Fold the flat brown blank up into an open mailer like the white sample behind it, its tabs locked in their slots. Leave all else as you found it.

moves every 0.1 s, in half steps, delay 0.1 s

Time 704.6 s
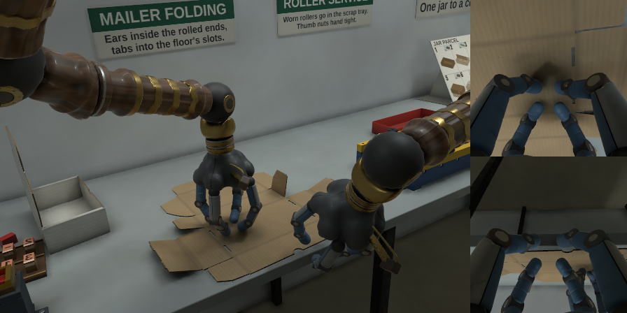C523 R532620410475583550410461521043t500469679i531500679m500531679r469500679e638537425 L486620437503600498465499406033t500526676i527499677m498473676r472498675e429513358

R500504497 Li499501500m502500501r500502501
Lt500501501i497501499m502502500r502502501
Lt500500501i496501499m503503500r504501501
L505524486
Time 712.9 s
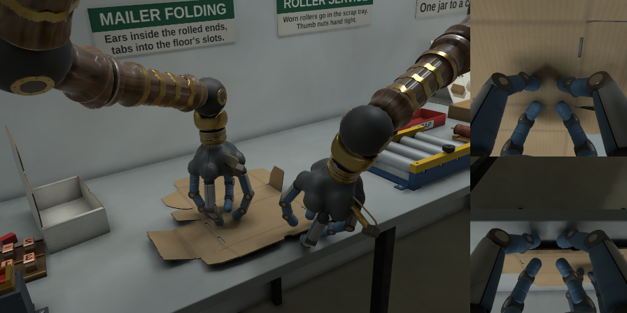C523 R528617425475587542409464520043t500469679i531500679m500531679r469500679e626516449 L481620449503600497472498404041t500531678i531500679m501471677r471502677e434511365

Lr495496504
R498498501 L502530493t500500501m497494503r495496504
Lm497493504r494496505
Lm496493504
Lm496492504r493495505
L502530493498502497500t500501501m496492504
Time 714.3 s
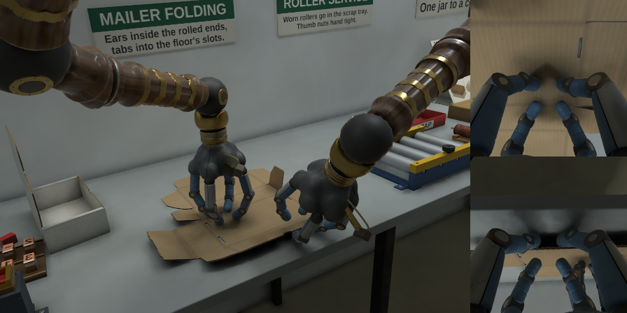C523 R525616430467581548412455516044t500468679i532499679m500531679r469500679e627516449 L481620449502600497472498404040t500530679i531500679m501470678r471501678e434511366

R487460529493498500500e504462526 Lt500503501m495489505r488494506
R477470544487500492500e491456531 Lm495489504r488494505
R479480535488500494500t500502499i496505498e490464524 Lt500504501m496489504
Rt500503499i496506498e495484511 Lr488493505
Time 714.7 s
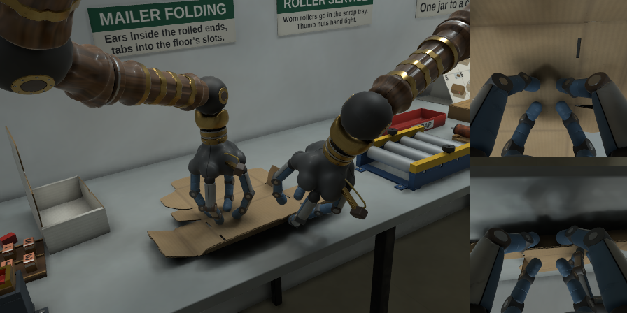C523 R523609436465583543412455517046t500465680i534496680m500531679r469500679e629508454 L481619449502600497472498404040t500530678i531500678m499469679r470501679e434511366

Ri496507498 Lt500505502m497488505
Rt500504499 Lr487493506
R500500500500500500500i496508499 L500500500500500500500i500501501r487493505
Rt500504499 Lt500505502m498488504
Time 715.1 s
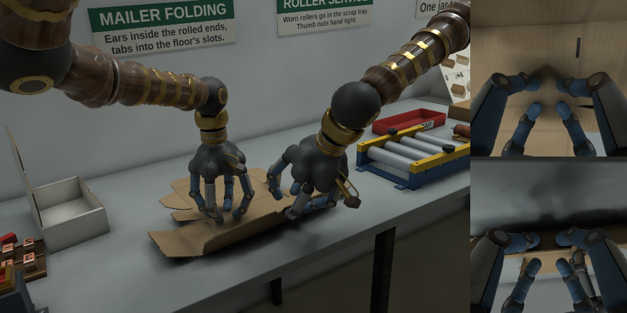C523 R522608438466585541412456518045t500467680i532497679m500531679r469500679e628506455 L481619449502600497472498404041t500530678i531500678m499469679r470501679e434511366

Rt500501499i498507499
Rt500499500 Lm502496501r495498501
L500508493i500499500m503499500r497499501
R498498497 L500510493t500502501m503501500r498500500
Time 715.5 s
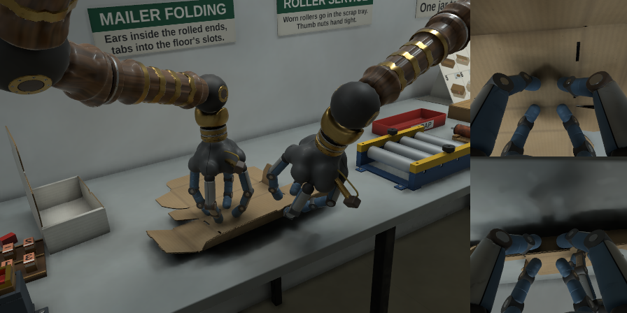C523 R522608439466585541412456518042t500469679i531501679m500531679r469500679e628506456 L481618450502600498472498404052t500532679i531500679m496461682r462496682e434511365

R495496496i498504499 L501526487498502497500m504503499r500501500
R492492499497502500500 L499544481496502495500m503504499r501502499
R485496516489502495500i498503499 L499548478496502495500m504506498r503503499
R478504538480500490500 Lt500502501m503507499r503503500
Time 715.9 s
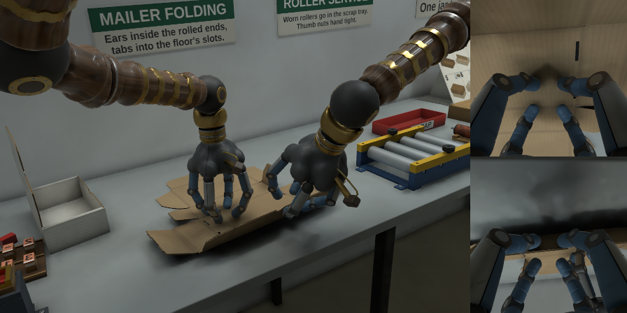C523 R521608438467585540412457518043t500469679i532501679m500531679r469500679e628506456 L481619450503600498472499404052t500532679i531500679m499461681r463496680e434511365

R475512548476498488500 Lm503509498r504504501
R475514548476500488500i496504499e464458529 L505542479m502511498r505505501
R482510530485500493500e471472518 Lt500501501m502512498r505506501
R491502514i495505499 Lm501509499r506507502
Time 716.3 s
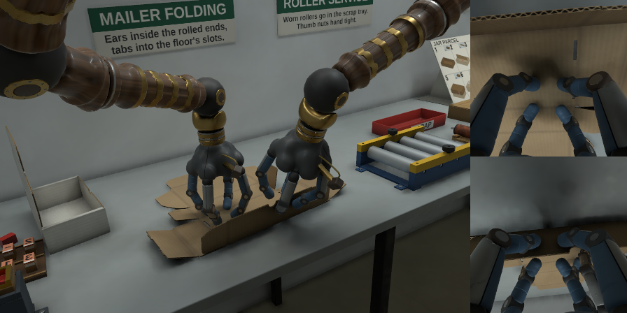C523 R517610445474593526408468524043t500469679i533500679m500531679r469500679e622498461 L480620450502600500472501404047t500531679i531500679m501465679r464495678e433512363

R499502506500502500500 Li500501500
Lm500503500r506508502
R498502507 Lm499501500r507509502
R493506520498498497500 Lt500504502m499499500r507510502
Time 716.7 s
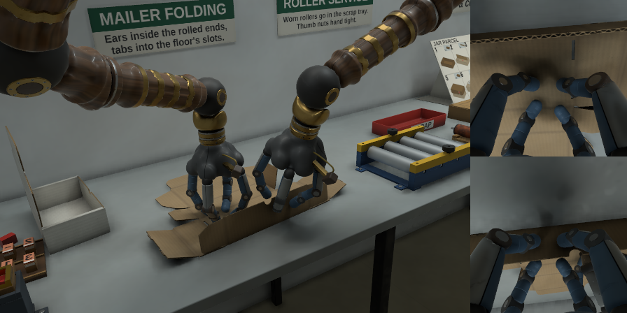C523 R516610446475594523408469524043t500469679i532500679m500531679r469500679e620497462 L480620450501600499472499404037t500530679i532499679m502473678r466493678e434512364

R488512534494492495500i495505499 Lm499498500r505511502
R485514543491492494500i495504498 Li500503500m498497501r501511503
R485514543491492494500 Lr498510503
R485518538495494496500i498499499 Lt500506503m499497502r494509504
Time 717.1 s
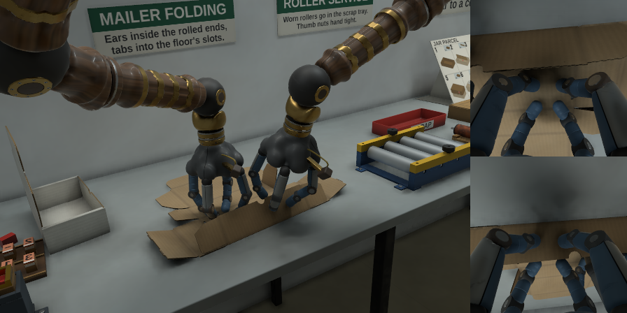C523 R514612451477596517406474521043t500468679i530503679m500531679r469500679e617493464 L480620449502600498471498404037t500529678i531499678m501472677r476499677e434512365

R490522530499498498500i501497501 Li503505501m499496502r492508504
R498510514507500502500t500502500i502497501e502504499 Lt500507503i506506502m500495503r490506504
R507492500514498509500t500503500i502497501e526508496 Li508508503r488504505
R515478484519498513500i502497501e546514491 Lt500508503i509508503m501494503r486503505
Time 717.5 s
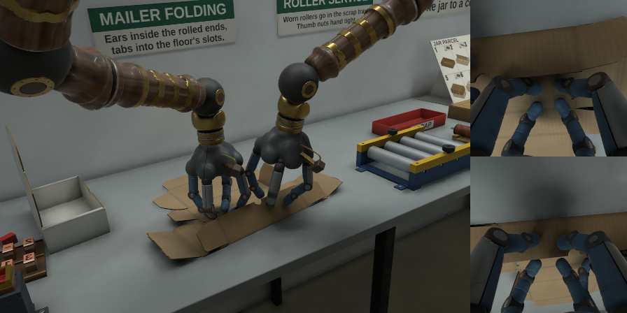C523 R512613454479597514405477520045t500467679i529502678m500531679r469500679e613491465 L480620449503600497472498404038t500529678i526496677m499472677r477505677e434512365

R524468468518500511500i501499501e551516488 Li509507503m501493504r485502506
R527470458i501500500e540510491 Lt500508504i506503502r483501506
R527476458501500502500e528496497 Lt500508504m502492504r482500506
R532474479488498501500t500499500 Lt500509504i506501502m503491504r481499506
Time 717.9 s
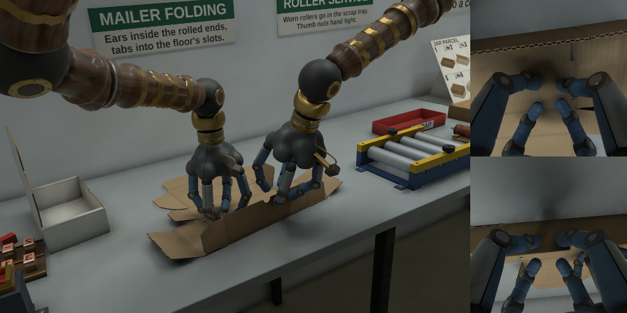C523 R518606448472593523407468517042t500469679i532499679m500531679r469500679e624493463 L480620449503600497471498404038t500530678i531503678m497472677r475505677e434512364

R536466506475498503500 Li505500503m504491505r481499507
R536470518475506503500 Li505499502m506491505r480498507
R531482519480516503500 Lm507491505r480497507
R526492518482524503500 Lt500509504i505498502m508490505r479496507
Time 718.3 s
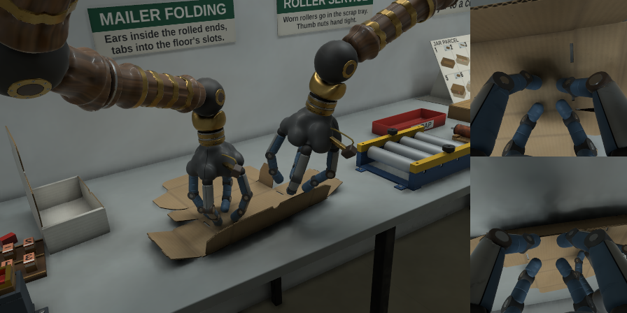C523 R525600448471595510408470525043t500468679i531500679m500531679r469500679e635484464 L481620449503600497472498404040t500530678i531503679m496471677r473504677e434512364

R523498518484526502500e531496492 Li505497502r478496507
R522500516484528502500 Lt500509504m509490505r478495507
R521500519486528501500 Li504497502m510490506
R523502518484526499500 Lm509489506r478495508
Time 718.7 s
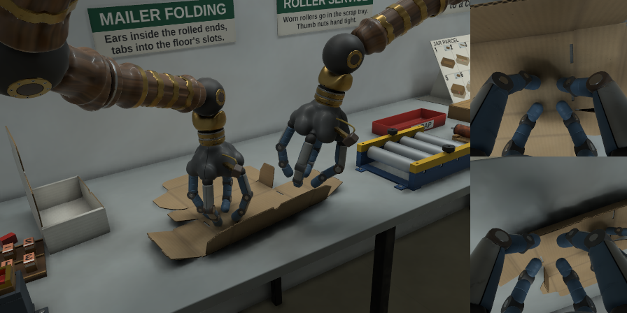C523 R530599451471596505415472544043t500468679i531500679m500531679r469500679e641484463 L481620449503600497472498404042t500531679i533502679m498470678r470502677e434512364

R523502518484526499500 Lm508489506
R521500519486528501500 Lt500508504i502498501r479494507
R523500521487528499500 Li502498501m508488505
R523502521486526498500e517502493 Li501498501r478494508
